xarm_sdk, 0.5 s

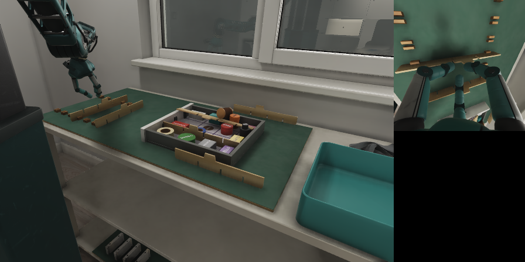R 608 196 96, 31 -15 -94, 52 -80 29, 22, tips 0 -20 153, 16 10 152, -17 10 153. Base. Camera -342 -352 407, 89 10 -43, 12 -99 1
arm.set_servo_cartesian([608.0, 195.7, 95.5, 162.6, -9.8, 36.0])
arm.set_gripper_position(127)
arm.move_thumb(0.0, -19.9, 152.7)
arm.move_index(16.5, 9.5, 152.2)
arm.move_middle(-16.6, 9.6, 152.7)
base.move(0.0, 0.0, 0.0)

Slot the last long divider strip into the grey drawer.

arm.set_servo_cartesian([609.0, 194.8, 50.2, 162.6, -9.9, 36.5])
arm.set_gripper_position(130)
arm.move_thumb(0.0, -20.1, 152.8)
arm.move_index(16.8, 9.7, 152.4)
arm.move_middle(-16.7, 10.1, 152.8)
